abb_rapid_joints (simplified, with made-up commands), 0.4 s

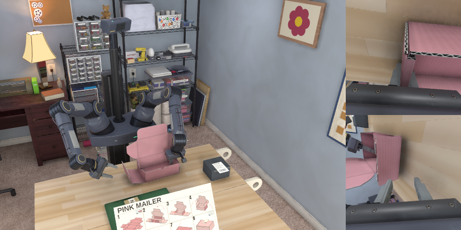R joints 28 54 17 75 17 69 -38, 529 -183 62, -10 79 -60, 20 -57 -79, 48. L joints 0 62 2 64 -19 81 15, 524 182 23, -40 -1 -92, 3 -100 0, 9. Torso joints 591. Base. Camera 1902 -429 1120, -81 36 -46, 40 92 1
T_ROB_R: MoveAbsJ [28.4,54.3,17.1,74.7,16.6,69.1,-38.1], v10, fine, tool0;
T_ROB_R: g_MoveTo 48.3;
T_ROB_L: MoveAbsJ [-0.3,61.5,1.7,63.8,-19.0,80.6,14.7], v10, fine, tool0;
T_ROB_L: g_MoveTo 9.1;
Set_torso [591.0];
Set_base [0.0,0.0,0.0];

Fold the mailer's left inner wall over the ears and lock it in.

T_ROB_R: MoveAbsJ [31.9,56.9,18.6,80.4,24.6,61.4,-35.1], v80, fine, tool0;
T_ROB_L: MoveAbsJ [-0.2,62.7,1.7,62.7,-18.9,81.9,14.2], v20, fine, tool0;
T_ROB_L: g_MoveTo 0.0;
Set_base [0.0,-0.1,0.0];
